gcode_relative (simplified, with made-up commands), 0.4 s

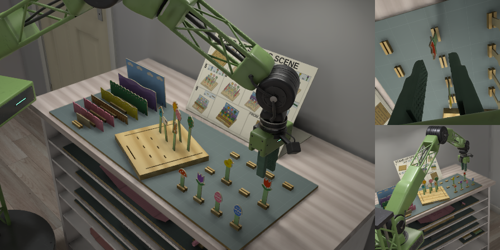R 1065 -32 119, -1 0 -100, -46 -89 1, 30. Base. Camera 1149 -917 806, -27 80 -53, 95 32 1

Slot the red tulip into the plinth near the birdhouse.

G91 G1 X5.3 Y-3.0 Z-6.3 A0.2 B-0.1 C-0.1 S30.0
